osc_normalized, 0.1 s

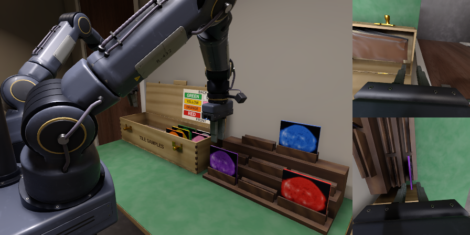R 527 -201 158, 0 0 -100, -100 0 0, 26. L 585 413 188, 21 0 -98, 0 100 0, 28. Base. Camera -38 -610 412, 66 71 -25, 73 -68 -3

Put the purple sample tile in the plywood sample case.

[0.004, -0.047, -0.056, 0.000, 0.000, 0.000, 0.52, 0.000, 0.000, 0.000, 0.000, 0.000, 0.000, 0.49, 0.000, 0.000, 0.000]
